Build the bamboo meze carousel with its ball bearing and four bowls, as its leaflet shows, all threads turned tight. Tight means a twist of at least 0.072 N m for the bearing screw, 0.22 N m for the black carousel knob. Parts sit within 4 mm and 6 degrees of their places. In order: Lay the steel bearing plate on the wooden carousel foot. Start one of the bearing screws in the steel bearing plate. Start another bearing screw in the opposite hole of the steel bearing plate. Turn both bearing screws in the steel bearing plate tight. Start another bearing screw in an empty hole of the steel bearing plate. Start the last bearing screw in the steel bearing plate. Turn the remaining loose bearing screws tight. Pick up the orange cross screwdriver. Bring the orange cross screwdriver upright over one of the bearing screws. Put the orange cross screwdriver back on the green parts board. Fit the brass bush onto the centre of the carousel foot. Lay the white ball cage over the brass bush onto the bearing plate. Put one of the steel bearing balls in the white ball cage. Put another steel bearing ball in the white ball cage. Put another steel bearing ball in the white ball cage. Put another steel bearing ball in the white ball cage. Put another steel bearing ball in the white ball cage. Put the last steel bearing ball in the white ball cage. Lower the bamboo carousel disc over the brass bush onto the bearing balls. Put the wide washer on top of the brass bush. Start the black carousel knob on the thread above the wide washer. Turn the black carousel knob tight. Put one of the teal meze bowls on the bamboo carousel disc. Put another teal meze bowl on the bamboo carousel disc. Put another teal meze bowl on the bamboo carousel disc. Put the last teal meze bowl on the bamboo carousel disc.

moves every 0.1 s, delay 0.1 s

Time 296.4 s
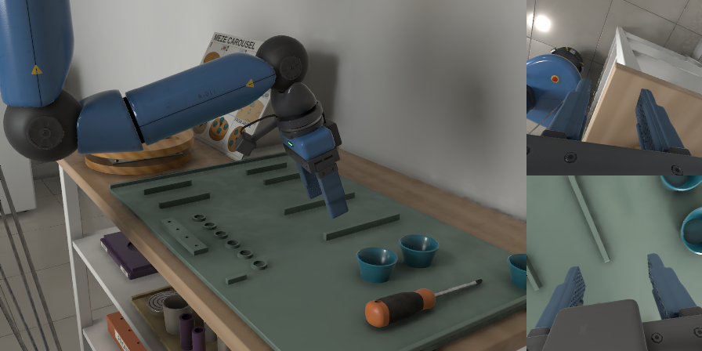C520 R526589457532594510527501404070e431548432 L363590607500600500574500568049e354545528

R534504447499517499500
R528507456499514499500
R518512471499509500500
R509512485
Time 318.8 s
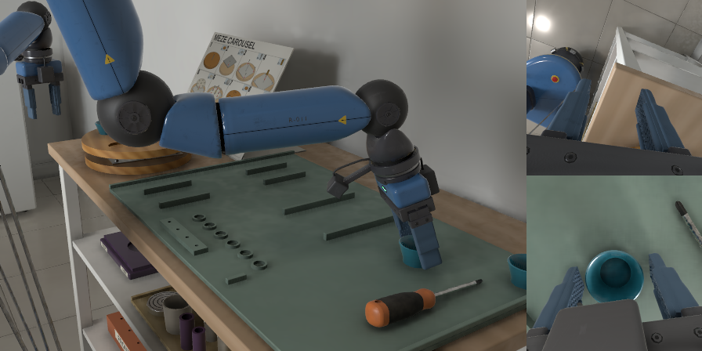C520 R556602449534594505514500401073e457544435 L363590607500600500574500568049e354545528

hold
hold
hold
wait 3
R500488500
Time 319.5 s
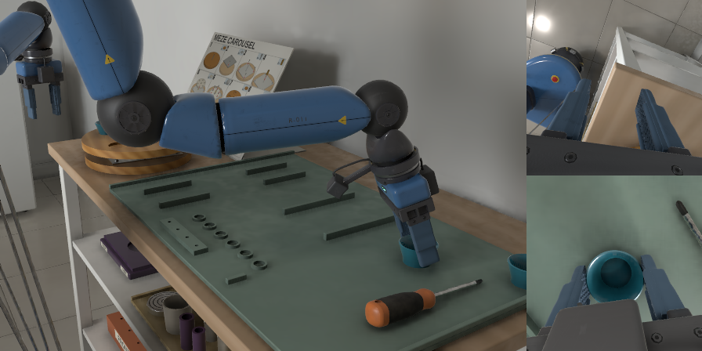C520 R556602449534594505514500401057e457544435 L363590607500600500574500568049e354545528

R497477503500499500500
R486476516500495500500
R474481530500490500500
R465488539500486500500
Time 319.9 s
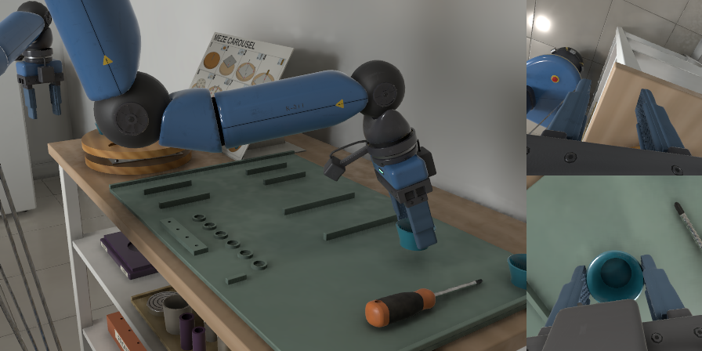C520 R552593454534594507519500402057e452546436 L363590607500600500574500568049e354545528

R461494545500484500500
R459497547500483500500
R459497547500483500500
R460497546500482501500
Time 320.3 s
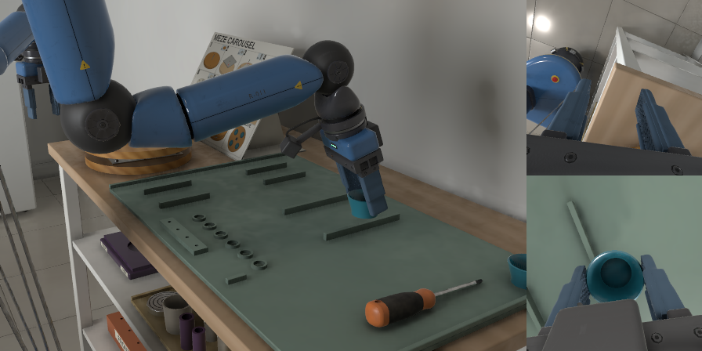C520 R534590474531594514542499409057e441548436 L363590607500600500574500568049e354545528

R459497546501481501500
R459497547501480501500
R459496547500480500500
R458496547500480500500
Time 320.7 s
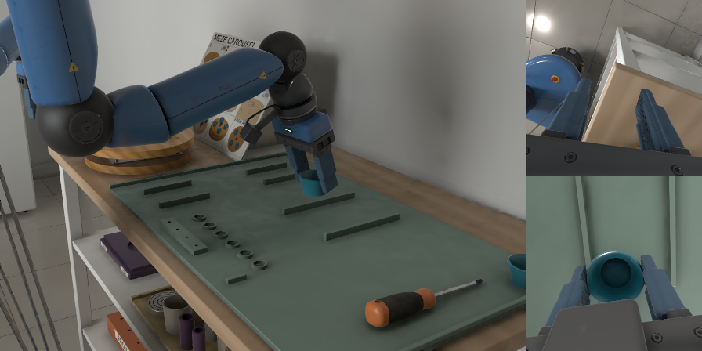C520 R516589494526594522567499426057e436548435 L363590607500600500574500568049e354545528

R458497547501480501500
R458497547501480501500
R458496547501480501500
R459496547501480500500
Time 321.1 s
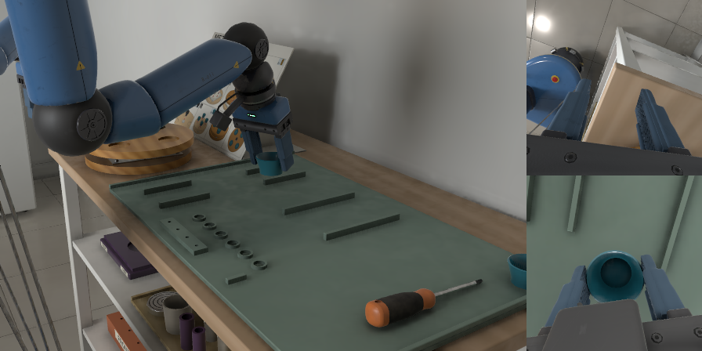C520 R497587515518594529586500449057e437548438 L363590607500600500574500568049e354545528

R459496547500481500500
R458496546500482501500
R458496546501482501500
R459496546501483500500
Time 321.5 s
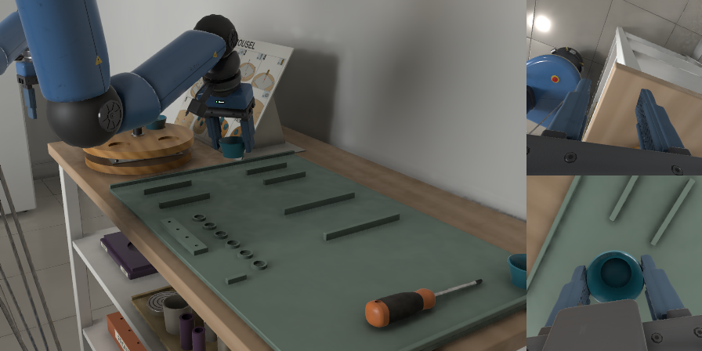C520 R478586535509594532597500475057e439547447 L363590607500600500574500568049e354545528

R459496547500484500500
R458496547500484501500
R458496546501485501500
R459496546501486500500
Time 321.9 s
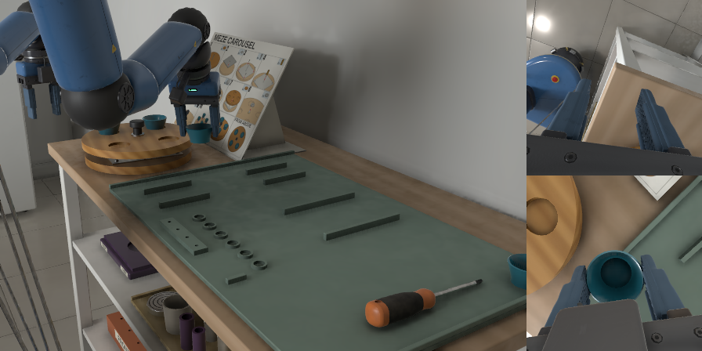C520 R459584555500594533600500500057e439543461 L363590607500600500574500568049e354545528

R461497543501488500500
R471503532501491501500
R483509519500495501500
R493507508500498500500
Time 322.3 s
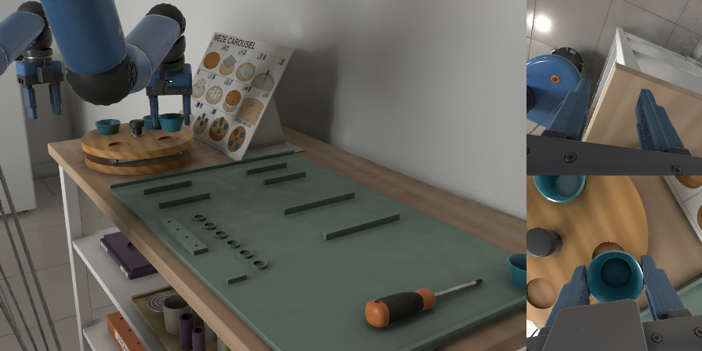C520 R444586572494594533599500516057e437538473 L363590607500600500574500568049e354545528

hold
hold
hold
R501504499
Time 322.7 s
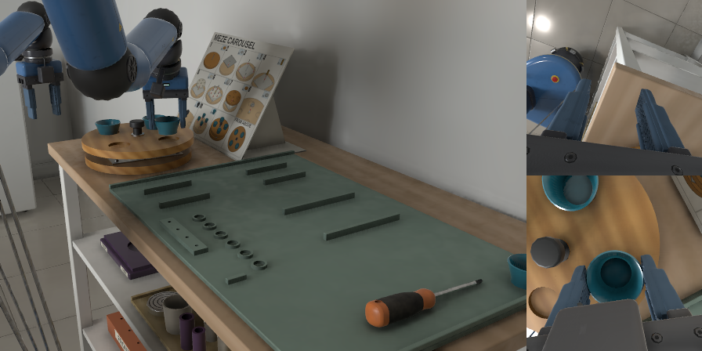C520 R444586572494594533599500517057e437538473 L363590607500600500574500568049e354545528

R502509499
R502510499
R501508500
R500505500
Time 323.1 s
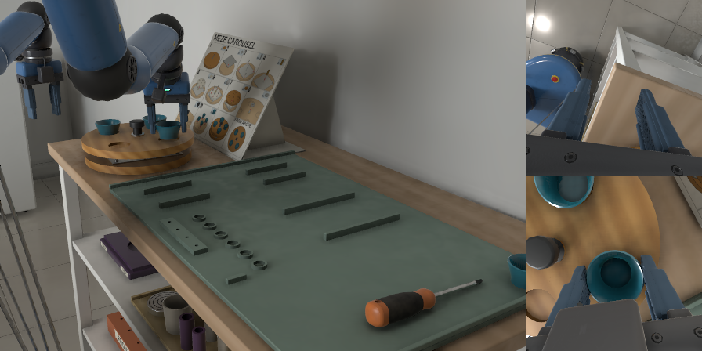C520 R444590572494594533599500517057e437538473 L363590607500600500574500568049e354545528

R499503501
hold
hold
hold
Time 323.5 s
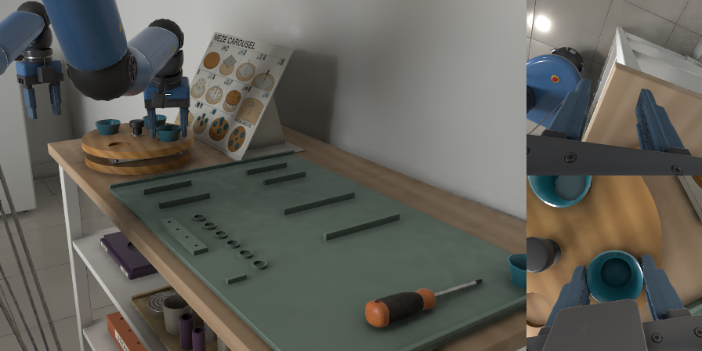C520 R444591572494594533599500517057e437538473 L363590607500600500574500568049e354545528

R500500499500500500513
hold
hold
R500499500
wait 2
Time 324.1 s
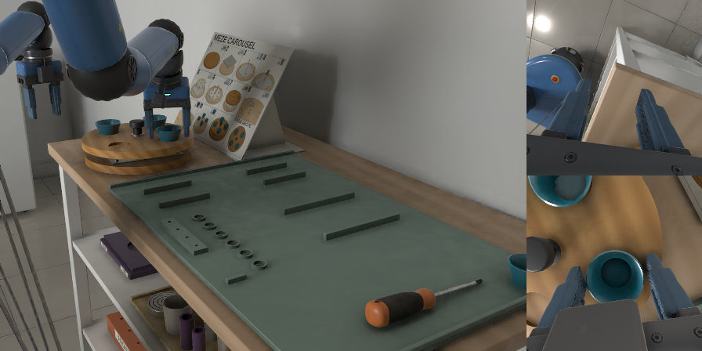C520 R444591572494594533599500517070e437538473 L363590607500600500574500568049e354545528

R500494500
R500482500
R503473497500501500500
R509469492500503500500
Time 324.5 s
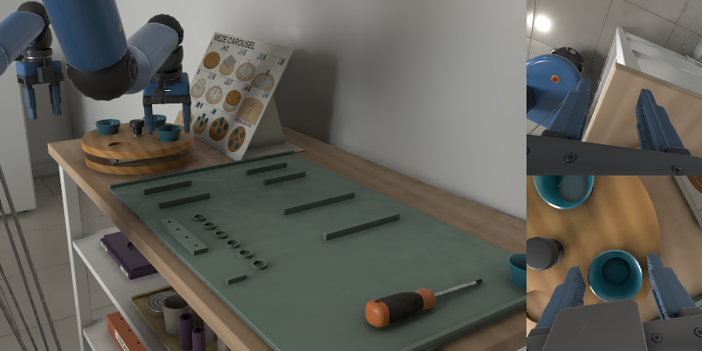C520 R444586572494594534599500517070e437538473 L363590607500600500574500568049e354545528

R520476481500507500500
R534490468499513500500
R543500460499517501503
R546503458499519500500
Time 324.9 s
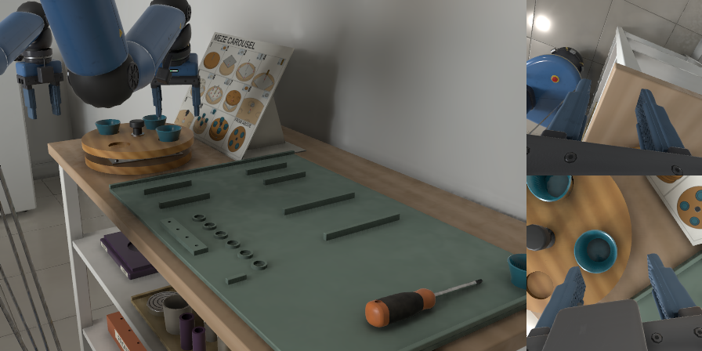C520 R456578562499594534600500502070e439542464 L363590607500600500574500568049e354545529

R546504457499520500500
R546505457499520500500
R546505457499521500500
R546504457499522500500
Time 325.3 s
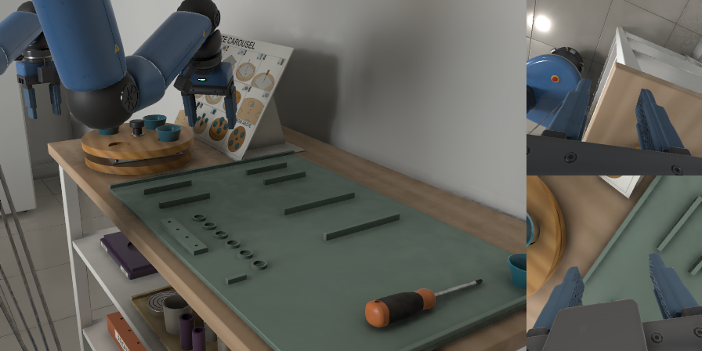C520 R476580543508594532596501472073e441545452 L363590607500600500574500568049e354545529

R546504457499522500500
R546504457499522499500
R547504456499523499500
R547504456499524500500
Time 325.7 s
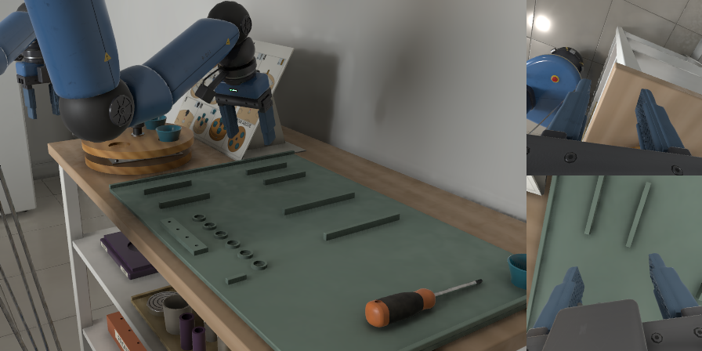C520 R497581524518595526581501441073e441547445 L363590607500600500574500568049e354545528

R546504456499524500500
R545505456499523499500
R545505456500523499500
R546504456500523499500
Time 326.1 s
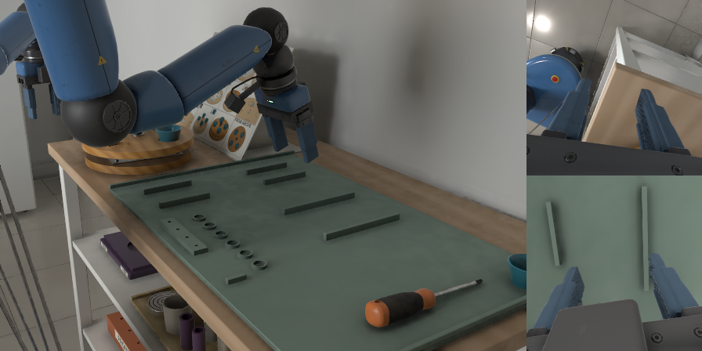C520 R520583502527595517551501414073e444547442 L363590607500600500574500568049e354545528

R546503456499523499500
R546503456499522500500
R546504456500522500500
R546504456499521499500
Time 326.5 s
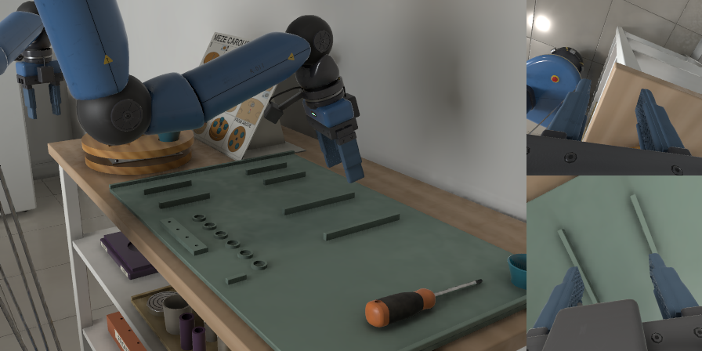C520 R537585485530595508524501403073e452545442 L363590607500600500574500568049e354545528

R545503456499520499500
R545503456500520499500
R545503456499519499500
R545503456499519499500
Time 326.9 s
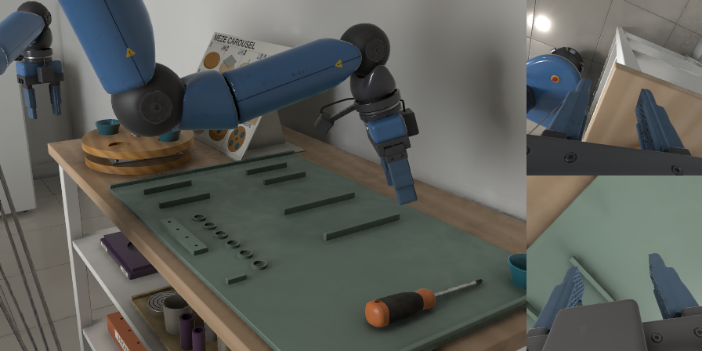C520 R557587465532595498493500400073e465541442 L363590607500600500574500568049e354545528

R545504456500518499500
R545504456500517499500
R544503456499517498500
R543502457499516498500
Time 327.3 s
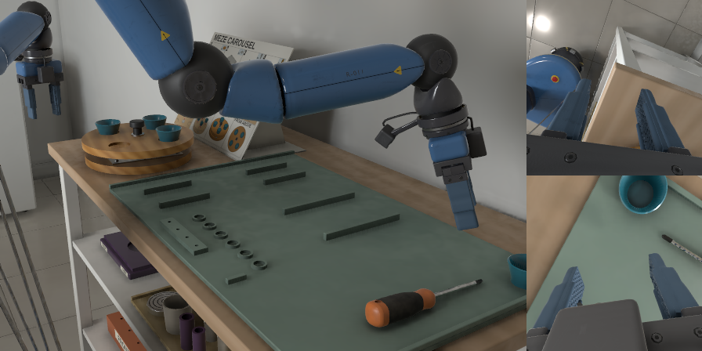C520 R577588446531595489466500406073e482532439 L363590607500600500574500568049e354545528

R536506465499512499500
R523513478500507499500
R510513490500504499500
R503506497
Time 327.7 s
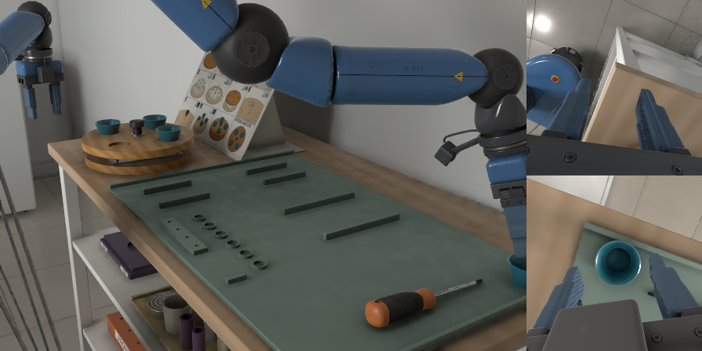C520 R590593433529594484451500413073e495522437 L363590607500600500574500568049e354545528

hold
hold
hold
R500508500
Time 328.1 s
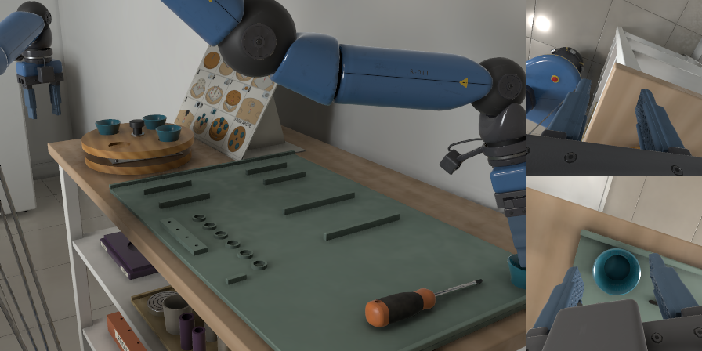C520 R591594433530594483451500413073e495522437 L363590607500600500574500568049e354545528

R500517500
R500518500
R500516501
R500509501
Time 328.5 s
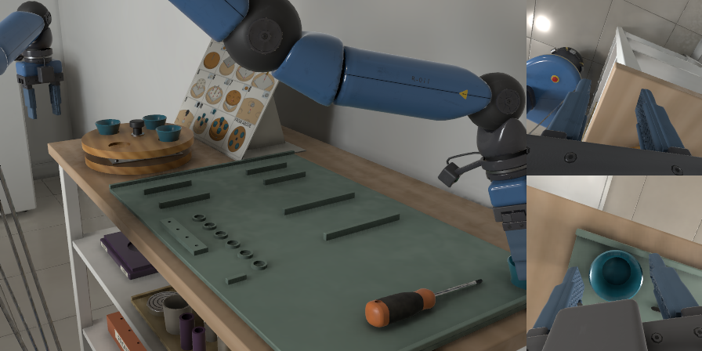C520 R591600433530594483451500413073e498519437 L363590607500600500574500568049e354545528

hold
hold
R500499500500500500475
hold
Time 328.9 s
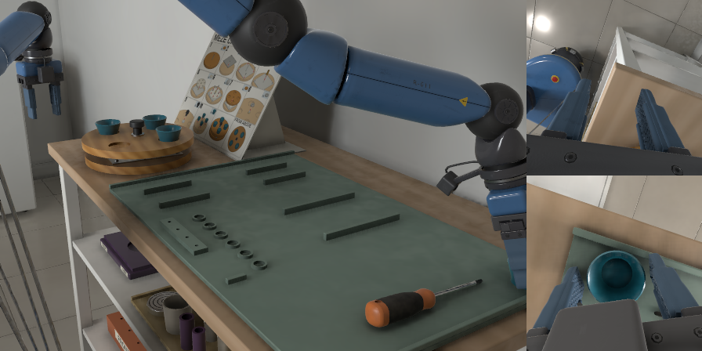C520 R591602433530594483451500413073e499518437 L363590607500600500574500568049e354545528

hold
hold
hold
hold
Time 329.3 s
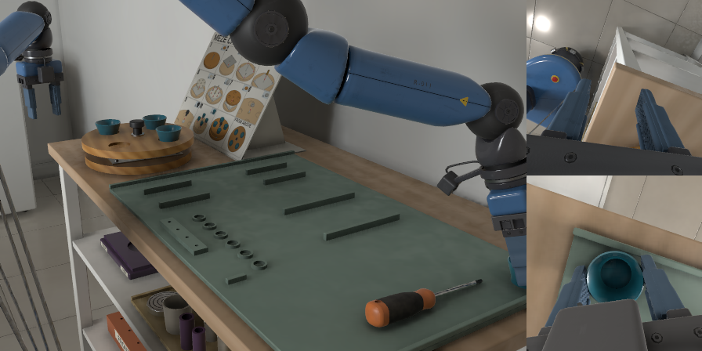C520 R591602433530594483451500413056e499518437 L363590607500600500574500568049e354545528

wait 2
R499488500
R497477502500499500500
R485478511500496500500
R472483520500494500500
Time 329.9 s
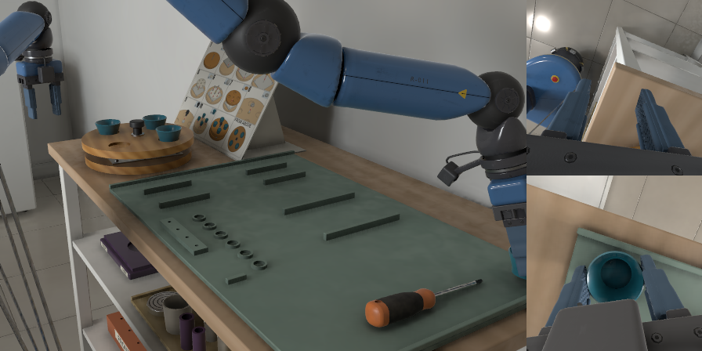C520 R590595434530594484452500412056e492525437 L363590607500600500574500568049e354545528

R462489528500491501500
R455494534500489501500
R451498537500487500500
R450498538500486501500
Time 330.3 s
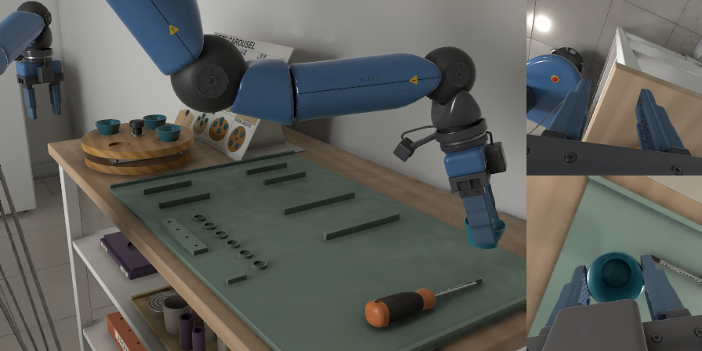C520 R572591447532594488466500406056e472538440 L363590607500600500574500568049e354545528

R450498538500486501500
R450498538500485501500
R449498539500484501500
R450498539500483501500
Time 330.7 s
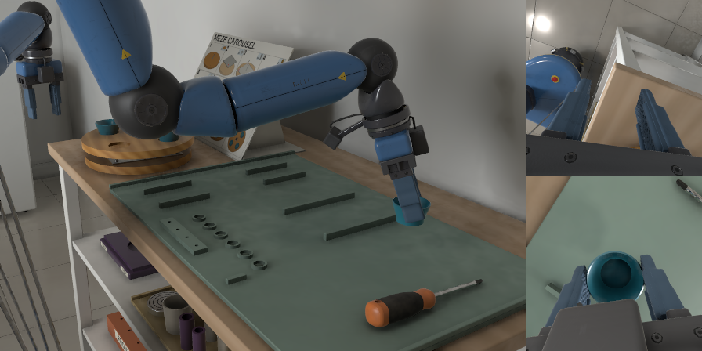C520 R550590464533594496488500401056e453545440 L363590607500600500574500568049e354545529

R450499539500482501500
R449499539500481501500
R449498539501480500500
R449498539501479500500
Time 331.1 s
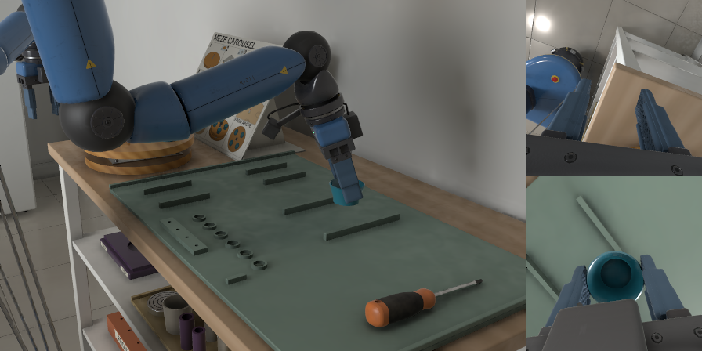C520 R527589481533594505516499401056e439548437 L363590607500600500574500568049e354545528

R450498539500479501500
R450498539500478501500
R449497539501477501500
R448498539501477501500
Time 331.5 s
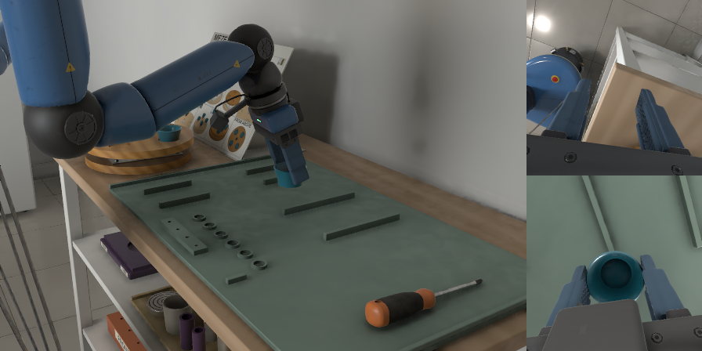C520 R504587498530594515547499412056e432548433 L363590607500600500574500568049e354545528

R448498539500476500500
R448498539500476500500
R448498539500476501500
R449497539501477501500
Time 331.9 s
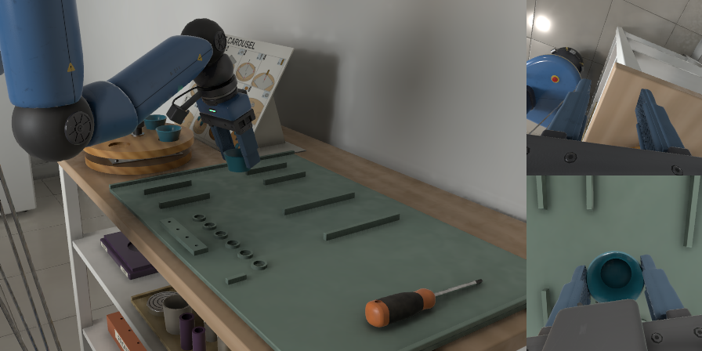C520 R479586517522594525578499437056e432548432 L363590607500600500574500568049e354545528

R448497539501477501500
R448498539500477501500
R448498539500478501500
R447497539501479501500
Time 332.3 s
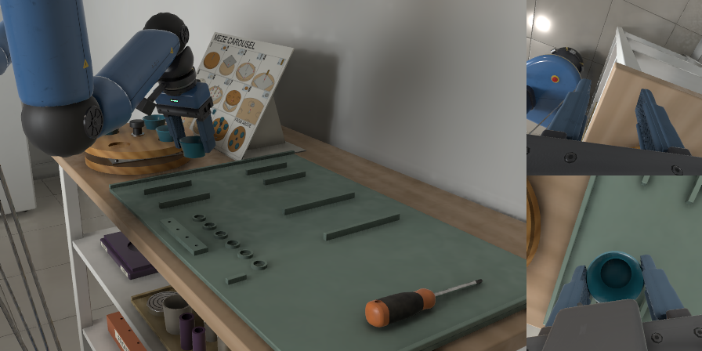C520 R459585532513594531593499463056e433548440 L363590607500600500574500568049e354545528

R447497538501480500500
R448497538500481500500
R448497538500482501500
R448497538501483501500
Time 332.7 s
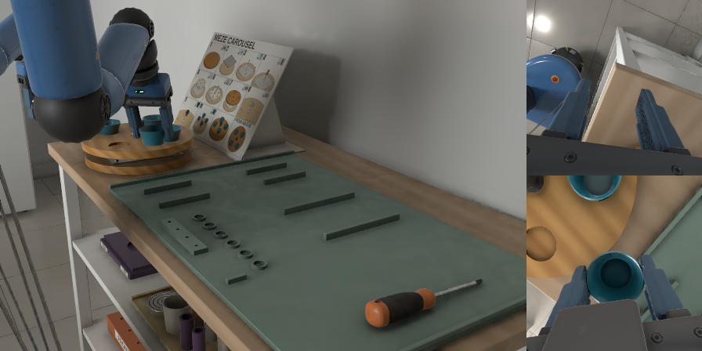C520 R435584549503594533600499492056e431546453 L363590607500600500574500568049e354545528

R458502530501487500500
R473508519501492500500
R486509510500495501500
hold
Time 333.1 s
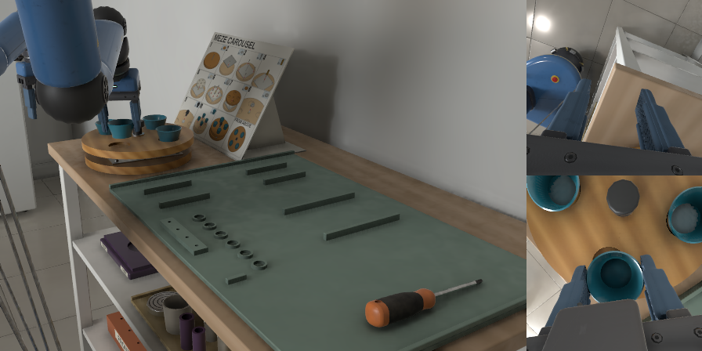C520 R420586560497594534600500509056e429543462 L363590607500600500574500568049e354545528

hold
R500500500
hold
R500502501
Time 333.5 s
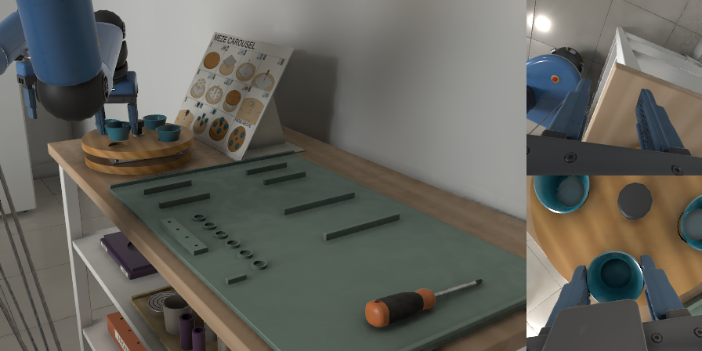C520 R419587560496594534600500510056e429543462 L363590607500600500574500568049e354545528

R500506501
R500509500
R500509499
R500507499
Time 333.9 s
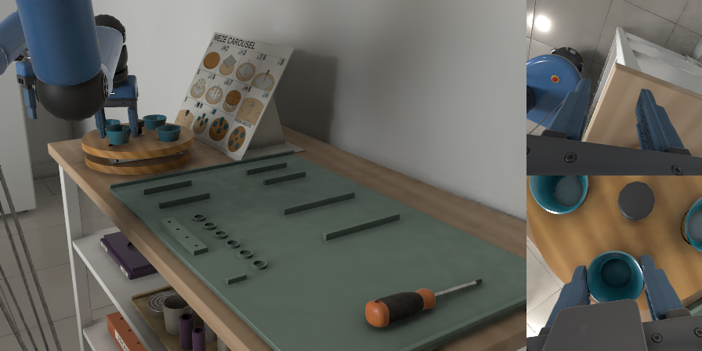C520 R419590561496594534600500510056e429543462 L363590607500600500574500568049e354545528

R500504500
R500502500
hold
hold
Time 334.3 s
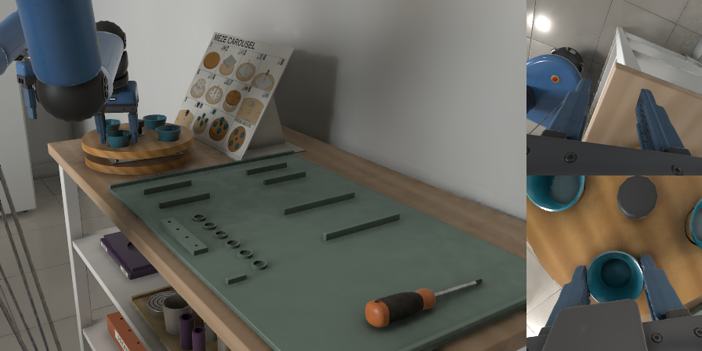C520 R419591561496594534600500510056e429543461 L363590607500600500574500568049e354545528

R500500500501500500514
hold
hold
hold
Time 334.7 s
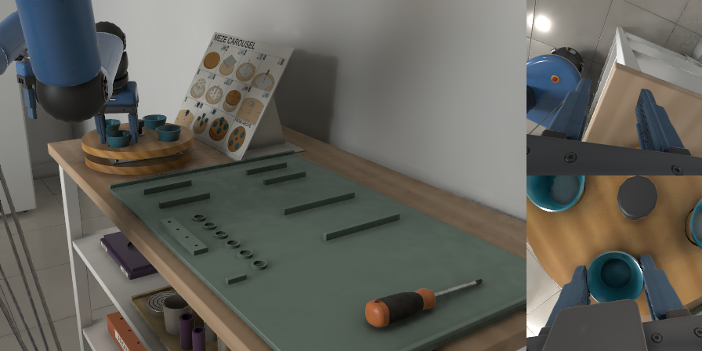C520 R419592561496594534600500510064e429543461 L363590607500600500574500568049e354545528

hold
hold
hold
R500493500
R500483499
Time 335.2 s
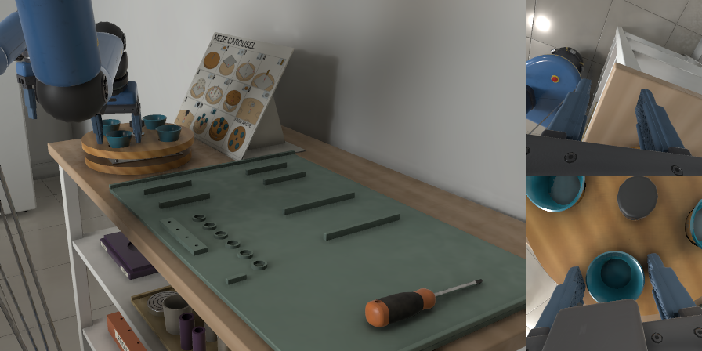C520 R419590561496594534600500510070e429543461 L363590607500600500574500568049e354545528

R501477494500500500503
R501474486499500500507
R502476477
R502479470500500500510
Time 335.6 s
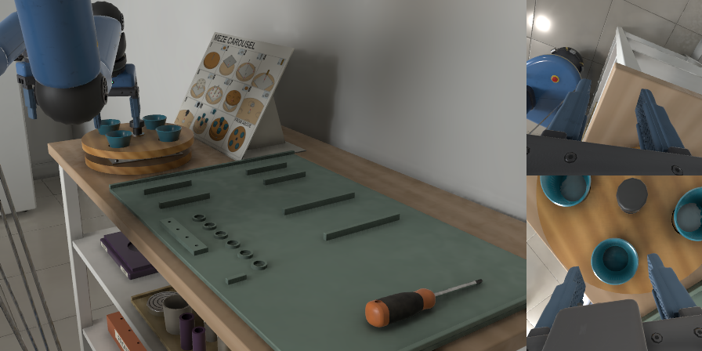C520 R420580555496594534600500510077e429544458 L363590607500600500574500568049e354545528

R503482469
R503484473
R502490482
R500496493
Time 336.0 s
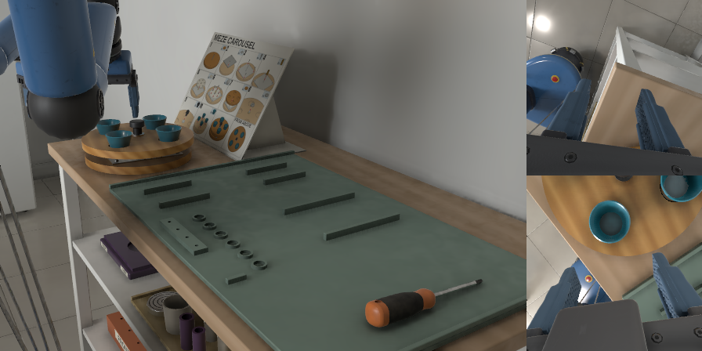C520 R421573543496594535600500510080e430546449 L363590606500600500574500568049e354545528

hold
hold
hold
R500500499
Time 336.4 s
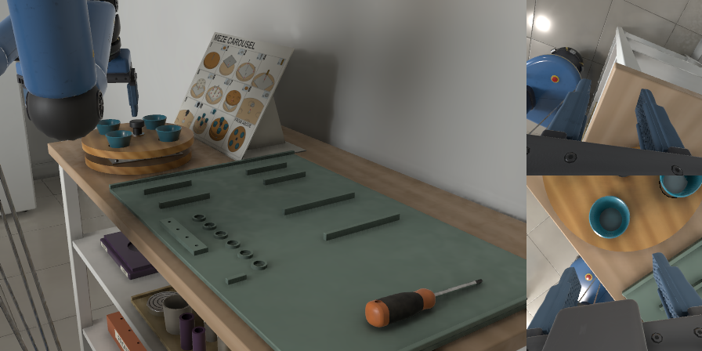C520 R421573543496594534600500510080e430546449 L363590607500600500574500568049e354545528

hold
R500501499
R500501499
hold
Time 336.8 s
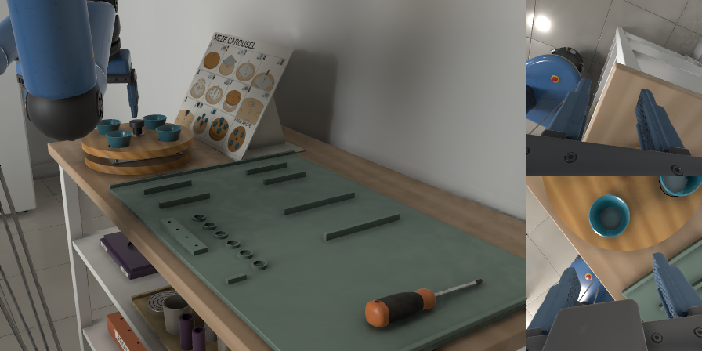C520 R421573543496594534600500510080e430547449 L363590607500600500574500568049e354545528

hold
R503501513499503500500
R506503528499506500497
R509505539498508500500
R510506546498510500500
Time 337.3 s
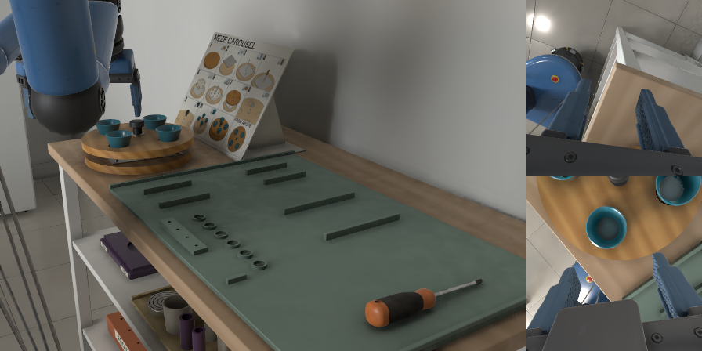C520 R423574551498594533600500504080e429544459 L363590606500600500574500568049e354545528

R511506550498510500495
R512505550498510500495
R512505550498510500500
R511506549498509500500
